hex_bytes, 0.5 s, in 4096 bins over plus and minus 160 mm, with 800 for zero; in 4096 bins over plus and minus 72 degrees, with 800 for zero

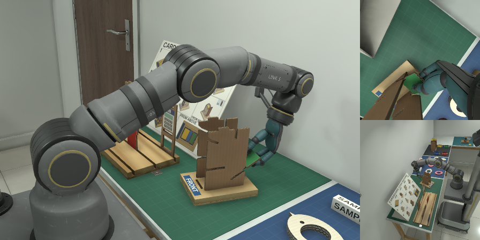R 176 418 781, -81 52 -28, 50 86 13, 3, tips 13 31 105, 18 46 105, 4 47 105. Base. Camera 473, 1 38 92, 100 -3 0

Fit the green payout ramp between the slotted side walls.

8077FA86E800800800FFF800800800800800800800800800800800800
